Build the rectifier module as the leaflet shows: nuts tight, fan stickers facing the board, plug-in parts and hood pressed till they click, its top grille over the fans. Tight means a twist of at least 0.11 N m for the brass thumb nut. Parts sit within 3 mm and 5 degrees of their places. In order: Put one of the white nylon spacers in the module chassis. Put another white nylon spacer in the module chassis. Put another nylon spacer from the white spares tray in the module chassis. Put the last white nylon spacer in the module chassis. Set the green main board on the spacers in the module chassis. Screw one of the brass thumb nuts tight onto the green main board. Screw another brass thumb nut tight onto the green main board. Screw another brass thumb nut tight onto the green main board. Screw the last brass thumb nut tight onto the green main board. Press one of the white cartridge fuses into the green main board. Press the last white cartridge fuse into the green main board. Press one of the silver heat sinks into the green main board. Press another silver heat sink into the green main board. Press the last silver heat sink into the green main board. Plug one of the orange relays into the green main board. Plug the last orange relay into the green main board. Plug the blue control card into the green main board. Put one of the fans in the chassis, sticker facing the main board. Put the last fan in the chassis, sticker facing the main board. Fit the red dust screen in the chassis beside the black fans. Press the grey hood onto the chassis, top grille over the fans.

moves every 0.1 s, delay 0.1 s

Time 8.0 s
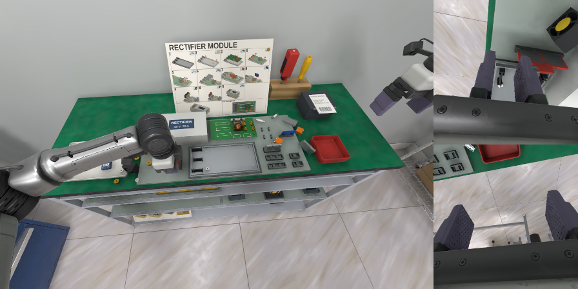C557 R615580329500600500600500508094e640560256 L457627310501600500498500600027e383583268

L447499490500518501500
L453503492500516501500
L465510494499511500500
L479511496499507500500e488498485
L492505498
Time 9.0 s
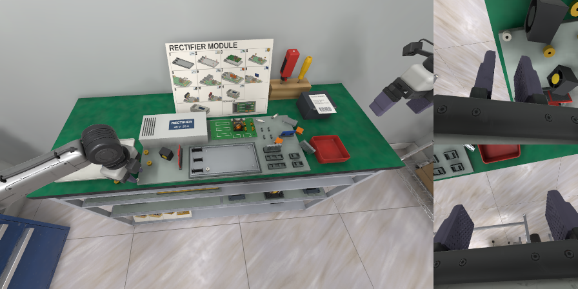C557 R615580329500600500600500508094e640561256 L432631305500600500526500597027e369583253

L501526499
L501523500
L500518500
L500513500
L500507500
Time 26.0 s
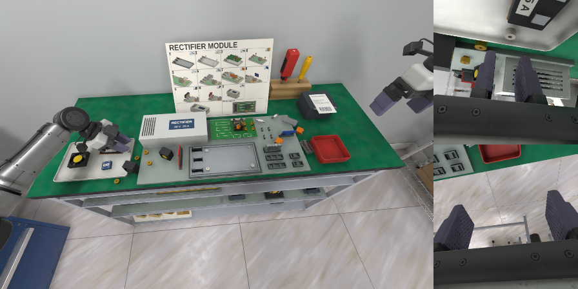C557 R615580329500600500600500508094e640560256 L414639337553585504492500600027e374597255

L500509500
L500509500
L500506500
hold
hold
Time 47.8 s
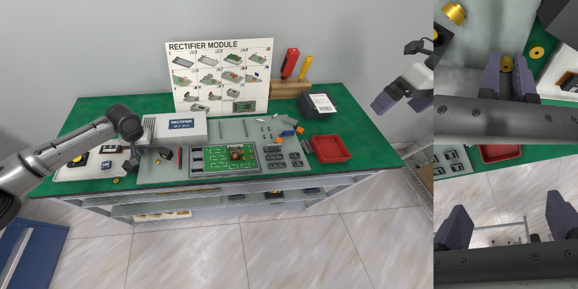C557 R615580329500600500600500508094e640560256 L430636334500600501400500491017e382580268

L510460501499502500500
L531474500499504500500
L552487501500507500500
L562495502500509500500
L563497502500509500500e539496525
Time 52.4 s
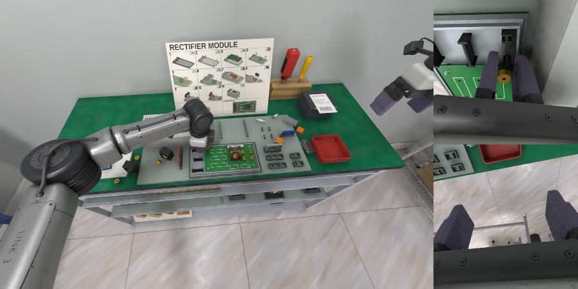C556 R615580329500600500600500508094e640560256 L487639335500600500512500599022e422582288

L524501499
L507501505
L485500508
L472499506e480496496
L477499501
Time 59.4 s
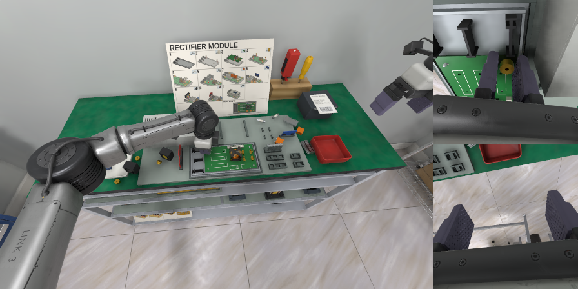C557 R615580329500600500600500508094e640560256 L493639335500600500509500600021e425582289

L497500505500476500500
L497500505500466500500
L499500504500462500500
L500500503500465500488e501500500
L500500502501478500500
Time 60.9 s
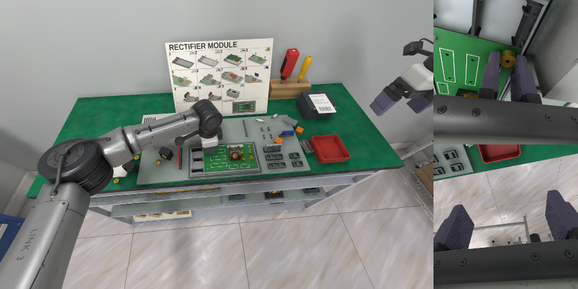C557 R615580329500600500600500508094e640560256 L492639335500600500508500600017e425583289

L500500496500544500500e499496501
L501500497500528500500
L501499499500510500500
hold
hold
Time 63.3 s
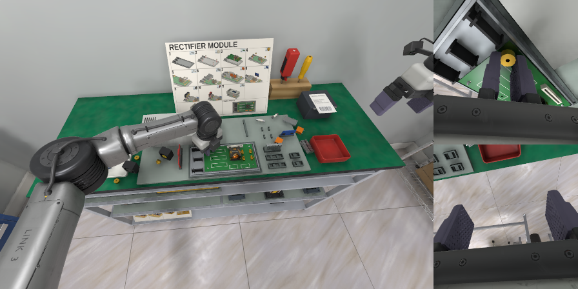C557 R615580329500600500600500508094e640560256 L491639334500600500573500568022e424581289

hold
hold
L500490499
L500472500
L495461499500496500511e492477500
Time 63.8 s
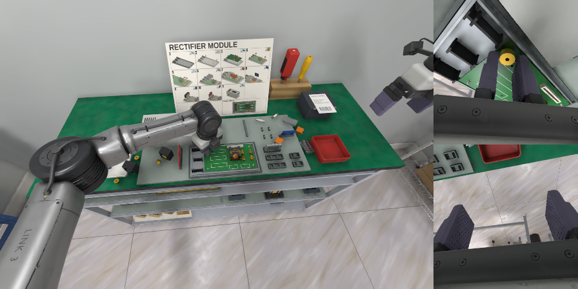C557 R615580329500600500600500508094e640560256 L492633333500600500573500568021e423578289

L487462496500489500500e485476498
L474474490500477500500
L459490485500465500500
L450501482500458500500
L448504481499455500500
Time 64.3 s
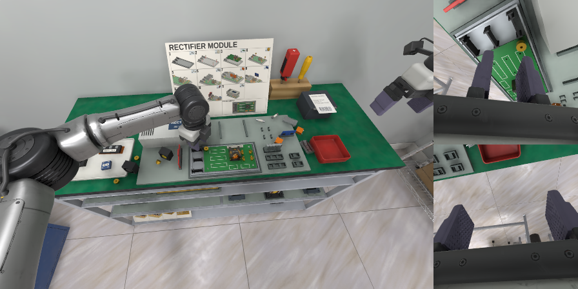C557 R615580329500600500600500508094e640560256 L478622329500600501540499592032e406572283

L449504481499455500500e454499476
L449503481500455500500e457498474
L449503481500455500500e458500471
L449504481499455500500e459500468
L449504482499455500500
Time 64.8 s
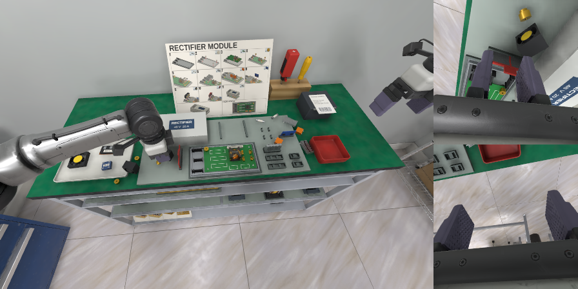C557 R615580329500600500600500508094e640560256 L447623317500600500449500586032e381571268

L449502482500455500500
L449503481500455500500
L449503481500455500500
L451506482499457500500
L455512484499461500500e480501467
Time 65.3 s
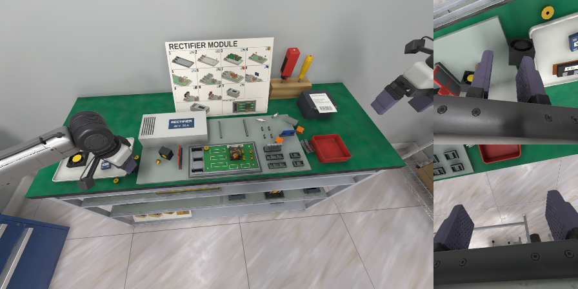C557 R615579329500600500600500508094e640560256 L421625308500600501403500526032e364573247

L468520489500472500500
L485529495500487500500
L497527499500496501500
L501512500
hold
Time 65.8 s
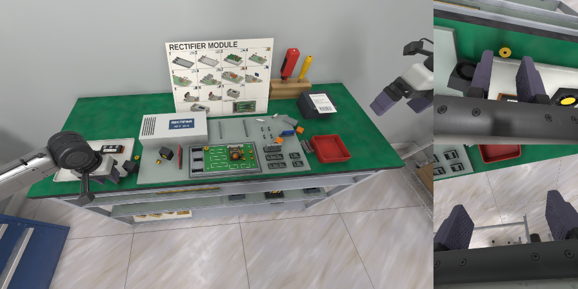C557 R615580329500600500600500508094e640560256 L410637304500600500400500491032e360577241

L499500500
hold
hold
L501500500
hold
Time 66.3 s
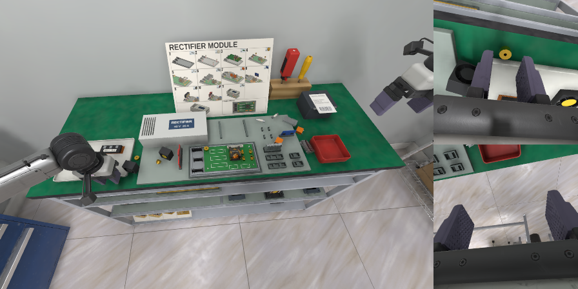C557 R615580329500600500600500508094e640560256 L410637304499600500400499491032e360577241

L500501500
hold
hold
hold
L500510500
L499519500
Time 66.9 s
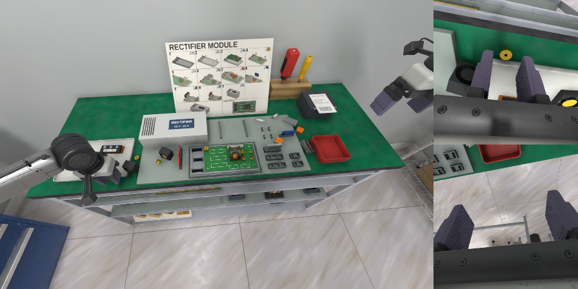C557 R615580329500600500600500508094e640560256 L410638304499600500400499491032e360578241

L500519499
L500514500
L500508500
hold
hold
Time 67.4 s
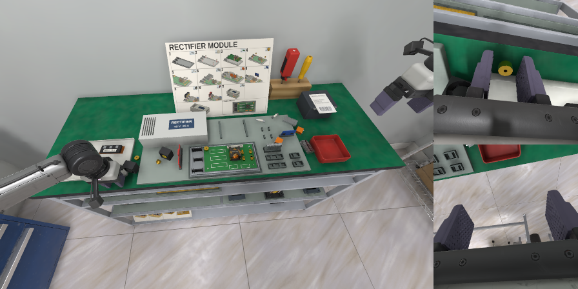C557 R615580329500600500600500508094e640560256 L410645304499600500400499491032e361580241

L500499500500500499468
hold
L499500500500500500500
hold
hold
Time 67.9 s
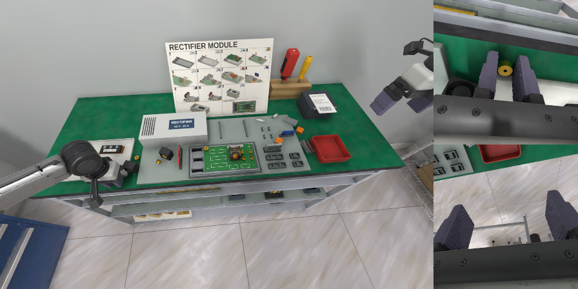C557 R615580329500600500600500508094e640560256 L410645304500600500400500492017e361580241

hold
hold
hold
L501481500
L501462500
L503455501e498481499
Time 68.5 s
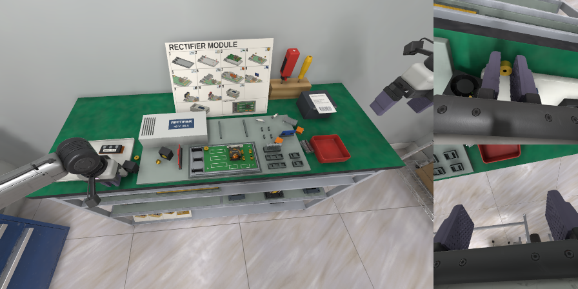C557 R615580329500600500600500508094e640560256 L410637304500600500400500492017e360577240

L511460502
L532475505500502500500
L553490507500503500500
L563497508499503500500e528498543
L563499508500503500500
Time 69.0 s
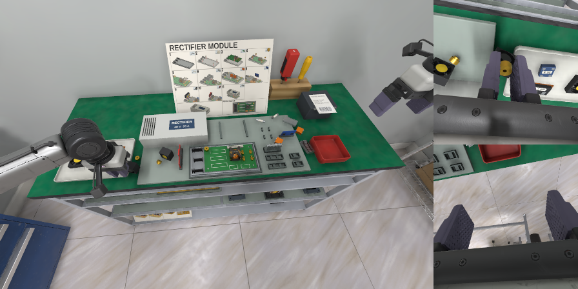C557 R615580329500600500600500508094e640560256 L430625306500600500400500495017e368573254

L561498508500503500500
L561498508500503500500
L562500508500503499500
L562500508500503499500
L562499508500503500500e548498532
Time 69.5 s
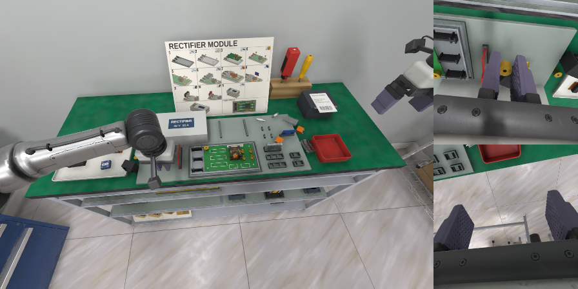C557 R615579329500600500600500508094e640560256 L464624311500600499400500500017e391573275

L561500507501503500500
L556505507501503500500
L547513506500503499500
L528522503
L509529501
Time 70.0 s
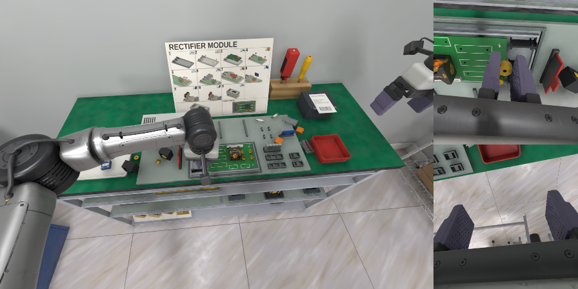C557 R615580329500600500600500508094e640560256 L491630314500600500400500505017e414577286

L499521500
hold
hold
hold
hold
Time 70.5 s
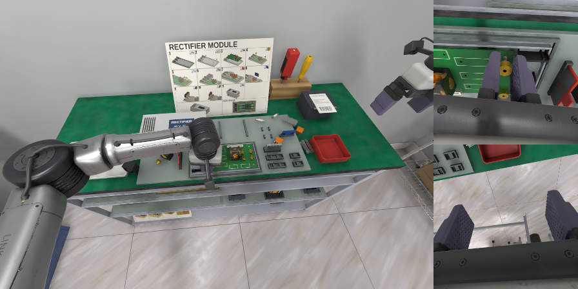C557 R615580329500600500600500508094e640560256 L491635314500600500400500505017e415581286

hold
hold
L499500500
hold
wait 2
L501503500
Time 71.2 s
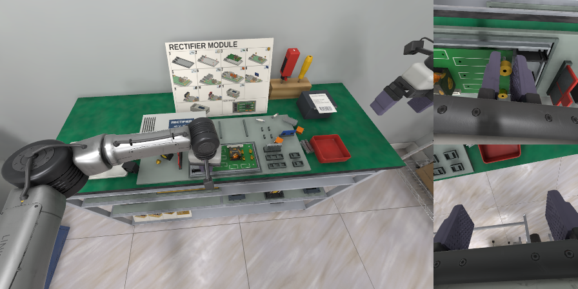C557 R615580329500600500600500508094e640560256 L491635314500600500400500505017e414581286

L501506500
L500507500
L500506500
L500504500
hold
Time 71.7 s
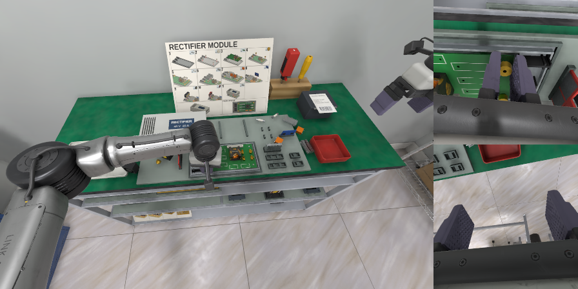C557 R615580329500600500600500508094e640560256 L491638314500600500400500505016e415582286

hold
L499500501501517500500e501494501
L498500501501534500500
L498500502500539500500
L498500502500540501500
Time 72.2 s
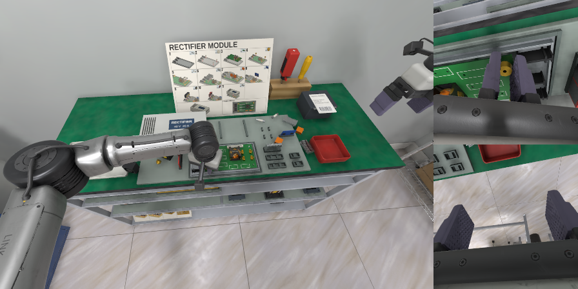C557 R615580329500600500600500508094e640560256 L490638314500600500414500551016e414581286

L499500502500540500500
L499500502500540500500e501495501
L499500502500540500500
L499500502500537500515
L499500501501523500505
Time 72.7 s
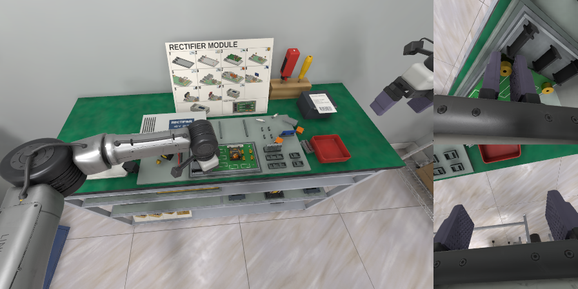C557 R615580329500600500600500508094e640560256 L490638315500600500464501593016e414579286

hold
hold
hold
hold
hold
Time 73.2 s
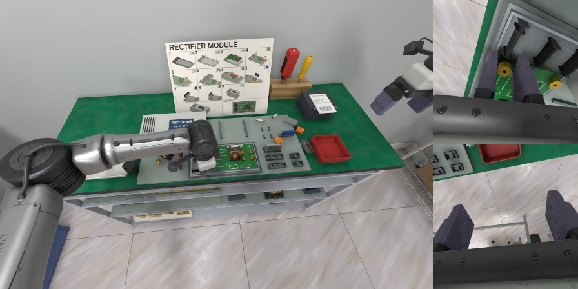C557 R615580329500600500600500508094e640560256 L490638315500600500471500596021e414579286

hold
L502500501
L510502506
L514503509
L498502503
L479501495500500501500
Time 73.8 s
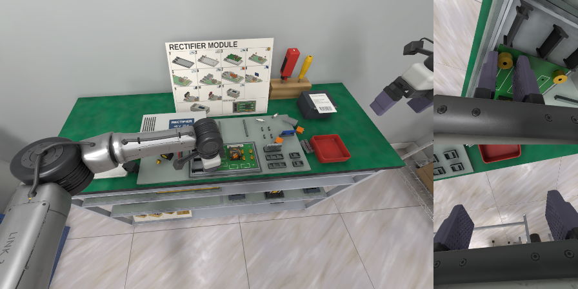C557 R615580329500600500600500508094e640560256 L491639316501600500471500596022e416580287

L479500491
L494500492
L516500499e512498504
L528500506e525498508
L521500509
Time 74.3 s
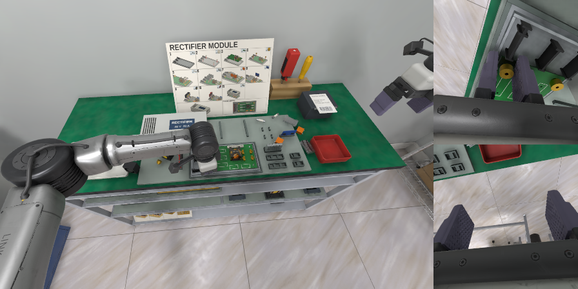C556 R615580329500600500600500508094e640560256 L494639316499600500471500596021e418579287

L504500508
L484500501
L472500494
L478500491
L495500492500500500500
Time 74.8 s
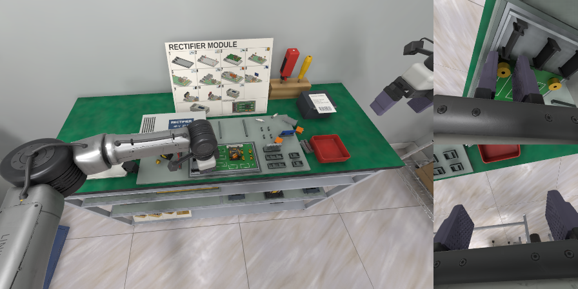C557 R615580329500600500600500508094e640560256 L487639315500600500471500596021e412579286

L516500499
L528500506
L521500509
L504500508
L484500501e488496497
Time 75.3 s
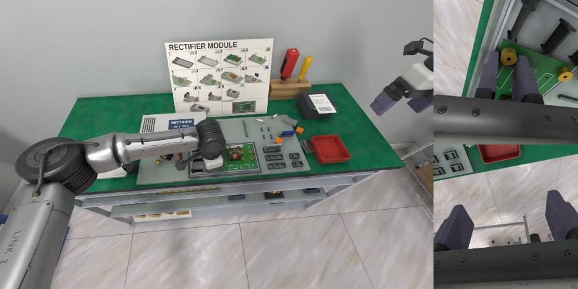C557 R615580329500600500600500508094e640560256 L494639317500600499471501596022e419580288

L472500494e475494493
L479500491e480496494
L495500492e494500498
L516499499
L528500506
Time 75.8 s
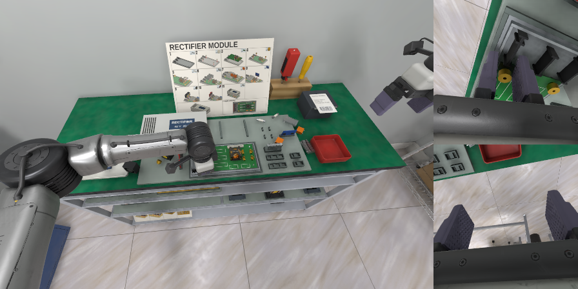C557 R615580329500600500600500508094e640560256 L491639315499600500470500595022e415579286

L522500509
L505500508
L483500501
L471500494
L479500491
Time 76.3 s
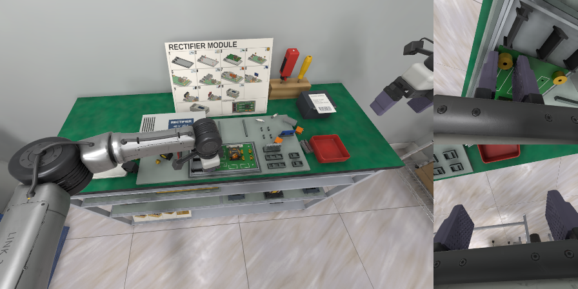C557 R615580329500600500600500508094e640560256 L489639316500600500471500596021e414579286

L496500492
L516500499
L528500505
L521501508
L504501508
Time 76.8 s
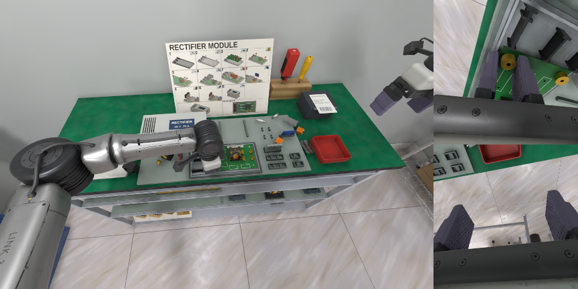C557 R615580329500600500600500508094e640560256 L495639316500600500471500596021e419580288

L484500501e488496497
L472499494e475494493
L479499491
L496500492
L517500499
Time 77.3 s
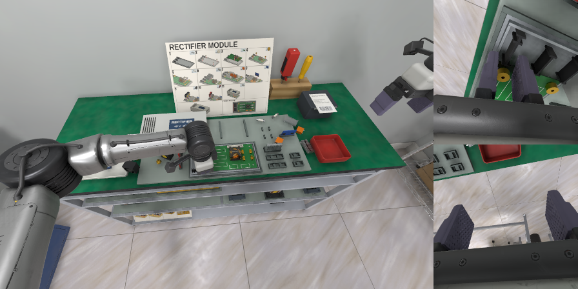C557 R615580329500600500600500508094e640560256 L487639314500600500470500596022e412579286

L529500506
L521500508
L504501508
L484501501
L472500494
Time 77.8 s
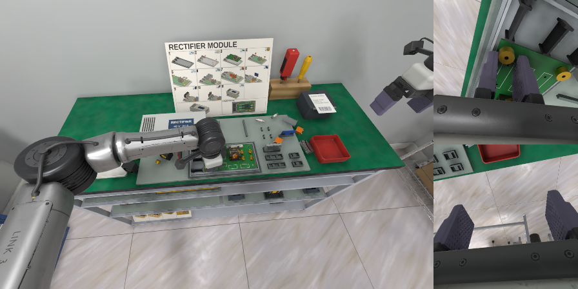C557 R615580329500600500600500508094e640560256 L493639317500600500471500596021e417580287

L479500491
L495500492
L516500499
L528500506e525498508
L521500509
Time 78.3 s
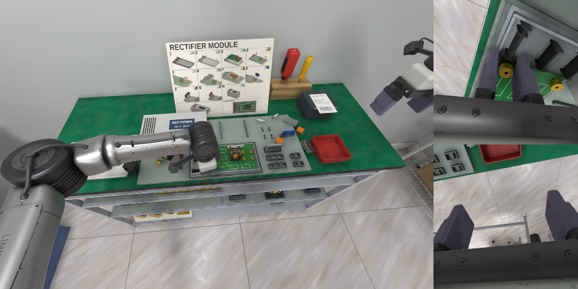C557 R615580329500600500600500508094e640560256 L493639315500600500470500596021e418580287

L505500508
L484500501
L472500494
L479500491
L495500492
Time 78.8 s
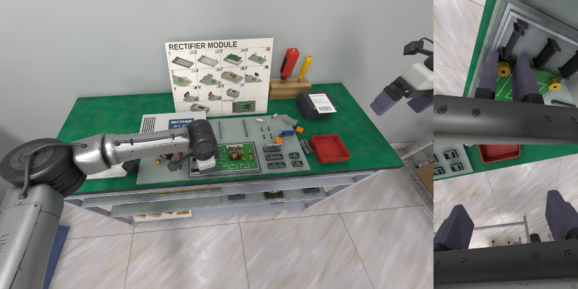C557 R615580329500600500600500508094e640560256 L487639314500600500471500596021e413579286

L516500499
L528500506
L522500508
L505500508
L484500502
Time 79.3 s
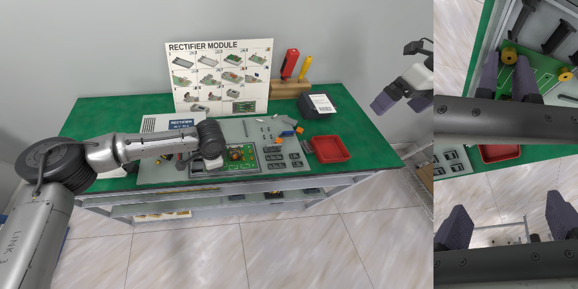C557 R615580329500600500600500508094e640560256 L494639317500600500471500596022e419580288

L472500494e476497493
L478500491e480495494
L493500491
L502500494
hold
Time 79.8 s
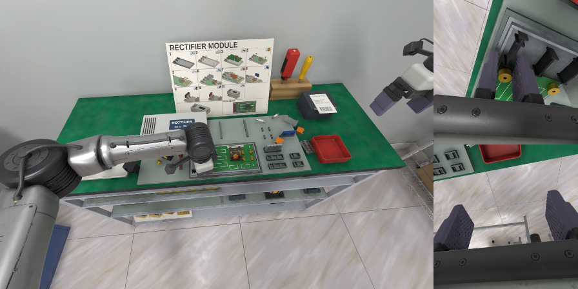C557 R615580329500600500600500508094e640560256 L487639314500600500470500595022e412579285

hold
hold
L516500502
L529500507
L523500509
L506500508
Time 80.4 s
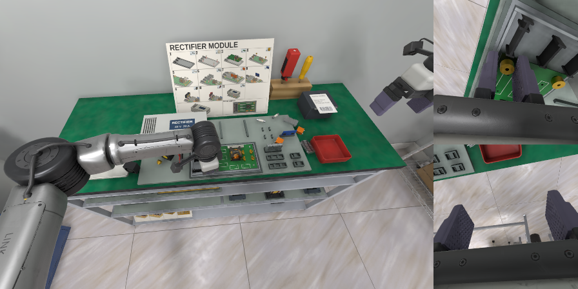C557 R615580329500600500600500508094e640560256 L495639316500600500471500596021e419580288

L484500501
L472500494
L478500491
L495500492
L516500499
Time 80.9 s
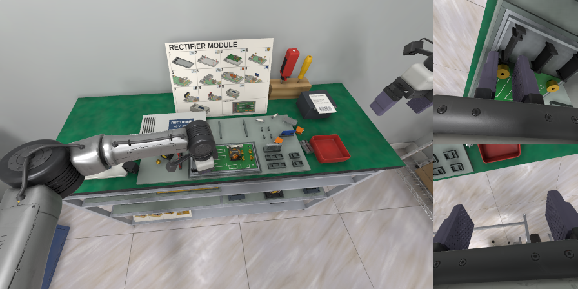C557 R615580329500600500600500508094e640560256 L488639314500600500470500596021e412580286

L528501506500499500500
L520501507500494500500
L504501505500487500500e506499502
L496500503500476500500e499498500
L495499504500467499500e496499499
